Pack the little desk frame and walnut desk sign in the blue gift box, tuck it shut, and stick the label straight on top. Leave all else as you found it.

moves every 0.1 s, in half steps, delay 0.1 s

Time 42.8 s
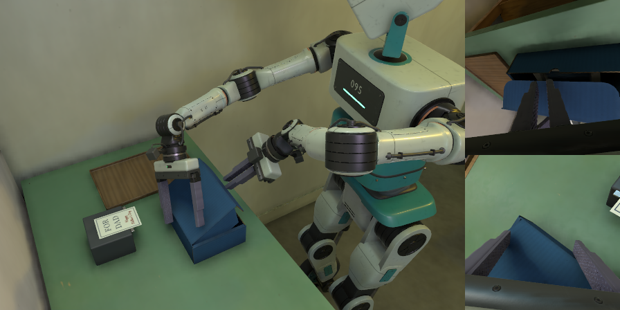C539 R471704431513583445423543547110e513649524 L499697462435575512524535410014e556608390

R509526504 L482520484504498491500
R509528504 L484516487507498485500
R509530504 L489516488509498482500
R508532503 L492514490510498480500
R507534504 L494514494511498479500
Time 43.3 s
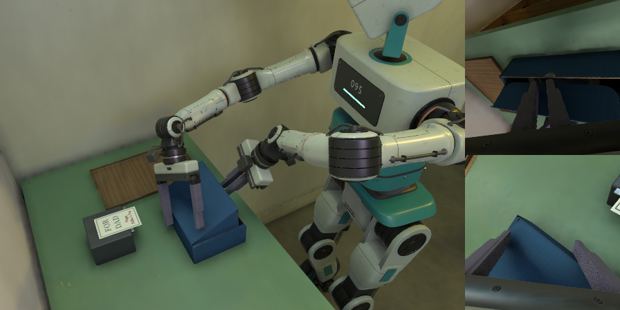C539 R471706431513582444423544547111e514650522 L497701460447583518530539413015e558609387

R505532503 L497512498511498479500e503492499
R503532502 L499512497510500480500
R502532501 L499508497508500484500
R500530500 L497506498508500488500
L497504498504500493500
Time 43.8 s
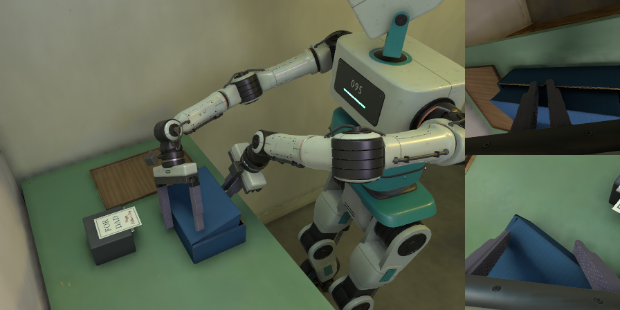C539 R471708430515582445423545546111e514650520 L499704461462588527537541417015e558609386

R501524503
R501522503
hold
L494498494499498502500
L503488499496500507500
L512474503490502515500
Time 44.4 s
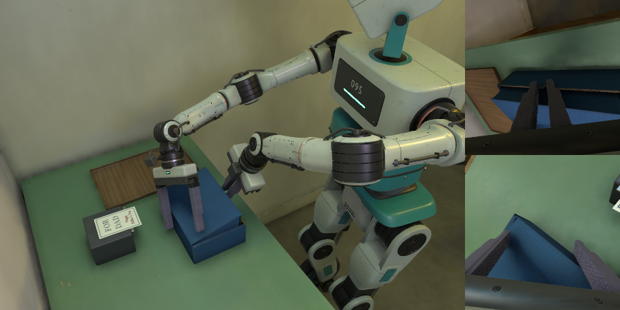C539 R471709430516582444423545546111e515650520 L499704461462589528537542417015e558608386

L516458505488502523500
L509442504485502526500e508454513
L487440491485500526500e508458513
L462452478486500525500e507472507
L447478471490500515500
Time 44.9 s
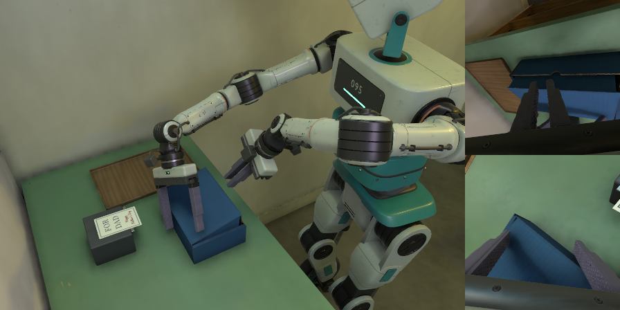C539 R471709430516582444423546545111e515650520 L499691461443581517527538412015e561598388

L442504468495500508500
L459528478
L482544491e488532500
L497548498e487532506
L502548501e488534504
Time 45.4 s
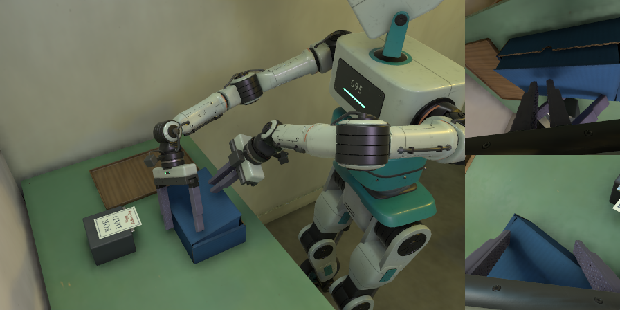C539 R471709430516582445423545546111e515650520 L490695456439578515525536410015e558605388

L502546501e489534502
L502540501e491530503
L502526501
hold
hold
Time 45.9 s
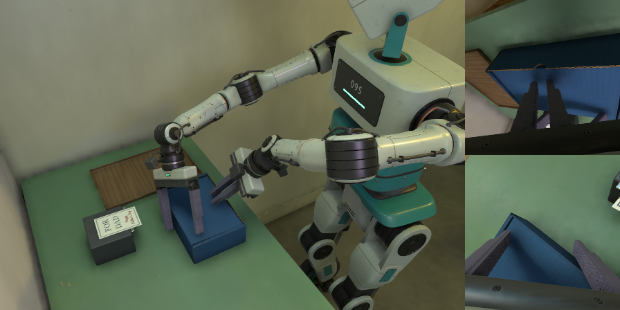C539 R471711431514583446423544547110e515650520 L490704456438577514524536410015e557611388

R493486507501502498497 L500484500498500499503
R483462515501502498494 L497462498498500496509
R470438531502506501500 L495452490503500488500
R463432550508510503494 L495456485512500482506e523450486
R463448572516514505500 L493468488525502480500
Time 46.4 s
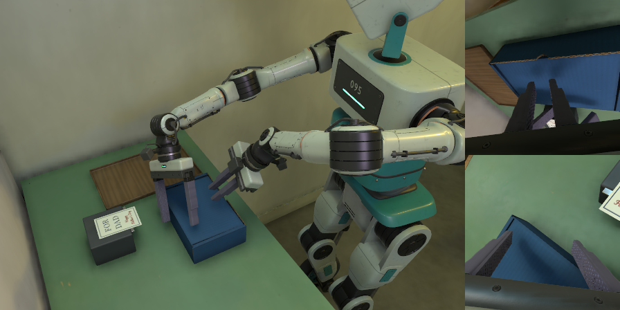C539 R466701436512584447425542550098e512644524 L490696454443581515527536411030e560602387

R468468586522520507494 L490480493534506484506
R471478593525524509500 L485484497541508491500
R470478595525524509494 L478482500547508497507
R470478595525524509500 L472484499547504504500
R471478596525524509494 L468484494546502513506
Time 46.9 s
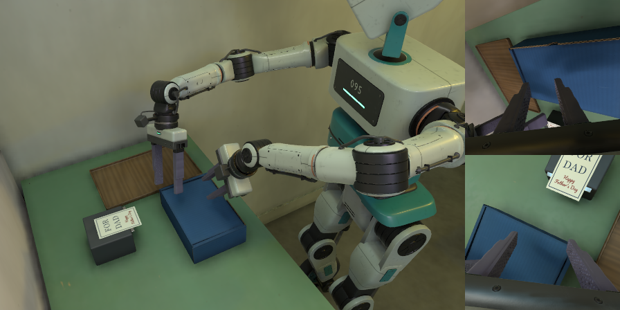C539 R457692461495594466435523572086e509637541 L485690453453574548527564428043e568614371

R472478594525524509500 L466484490544498521500
R473478590523522508494 L465486484540492523507
R479482572519518508500 L464488482538486527500
R485486552513514506494 L464490479536482528500
R492494528 L466490476533476526500
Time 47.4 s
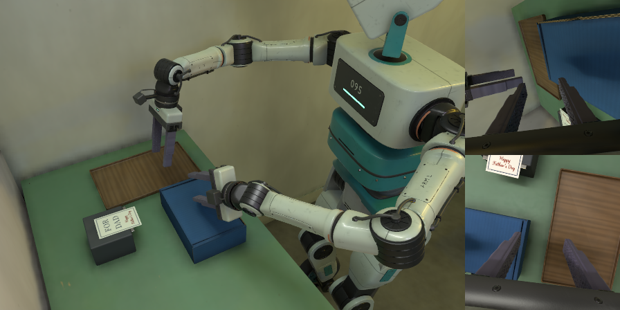C539 R450686484482598487450502587068e510632550 L475686449436539566514590460056e579645363

R497498508503502499494 L467492474530472524500
L468490479530468520500
R501500498500500500494 L467492481529464514503
L465490487529464507500
R500502500500500500494 L462494489530464498500
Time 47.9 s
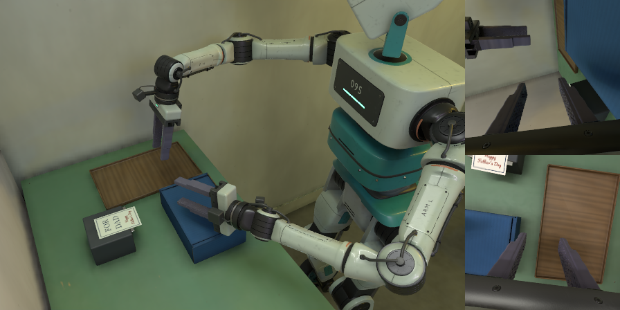C539 R449686486482598490452500588056e510631550 L466684443414509550504599490056e584662368

L458502492528466487500
R500500500500500500494 L458510494525470480500
L462518497518474476500
R500500500500500500494 L465524499514478471500
L469524499509482468500
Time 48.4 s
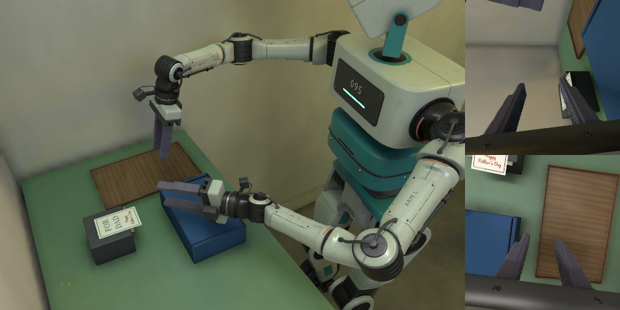C539 R449686486482598490452500588038e510631550 L455686441405515526519597516059e572656375

R500500500500500500494 L473526494506486466500
L480526487502488468500
L485522483500488471500
L490514482499490476500
L495508485499492483500
